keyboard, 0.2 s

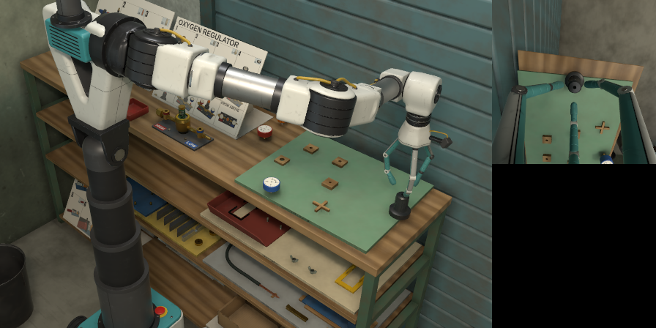R 433 1013 1299, 0 100 0, -91 0 -41, 50, tips 0 -31 200, 27 15 200, -27 16 199. Base. Camera 1971, 0 59 81, 100 -1 0

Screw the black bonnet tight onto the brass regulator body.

> f12 s1
